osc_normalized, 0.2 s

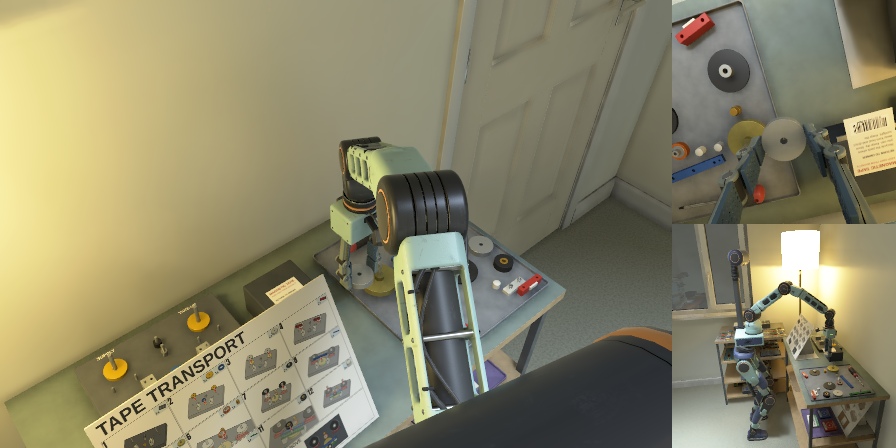R 545 -313 121, 0 -1 -100, 3 100 -1, 54. Base. Camera -63 259 1056, 55 -46 -70, -65 -76 0

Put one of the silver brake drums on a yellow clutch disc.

[0.197, 0.227, 0.026, 0.005, -0.013, 0.000, 0.30, 0.000, 0.000, 0.000]
